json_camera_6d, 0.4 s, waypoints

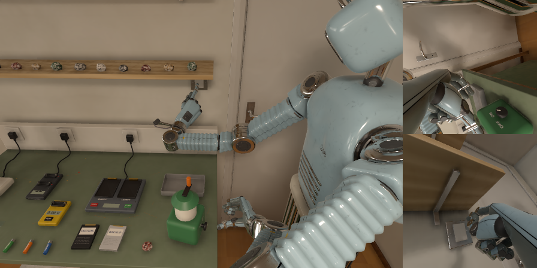R -59 -162 1096, -18 -35 92, 68 -72 -15, 0, tips 34 119 85, 32 167 127, 6 63 69, -10 58 62, -22 57 59. L 81 291 813, -86 34 39, -29 31 -91, 81, tips 16 -40 127, 25 -137 128, 7 -138 127, -9 -63 71, -20 -61 62. Camera 1609, -1 -84 -55
{"right": {"position": [-0.059, -0.162, 1.096], "rotation": [-0.715, -0.594, -0.368, 0.675, -0.723, -0.146], "gripper": 0.000, "thumb": [0.034, 0.119, 0.085], "index": [0.032, 0.167, 0.127], "middle": [0.006, 0.063, 0.069], "ring": [-0.010, 0.058, 0.062], "little": [-0.022, 0.057, 0.059]}, "left": {"position": [0.081, 0.291, 0.813], "rotation": [0.425, 0.890, 0.165, -0.288, 0.306, -0.907], "gripper": 0.081, "thumb": [0.016, -0.040, 0.127], "index": [0.025, -0.137, 0.128], "middle": [0.007, -0.138, 0.127], "ring": [-0.009, -0.063, 0.071], "little": [-0.020, -0.061, 0.062]}}

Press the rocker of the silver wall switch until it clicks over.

{"right": {"position": [-0.056, -0.183, 1.128], "rotation": [-0.716, -0.594, -0.367, 0.675, -0.724, -0.146], "gripper": 0.000, "thumb": [0.035, 0.119, 0.085], "index": [0.032, 0.167, 0.127], "middle": [0.006, 0.062, 0.069], "ring": [-0.010, 0.058, 0.062], "little": [-0.020, 0.057, 0.057]}, "left": {"position": [0.080, 0.291, 0.813], "rotation": [0.424, 0.891, 0.165, -0.289, 0.306, -0.907], "gripper": 0.082, "thumb": [0.016, -0.040, 0.127], "index": [0.025, -0.138, 0.128], "middle": [0.007, -0.138, 0.127], "ring": [-0.009, -0.063, 0.071], "little": [-0.020, -0.061, 0.062]}}
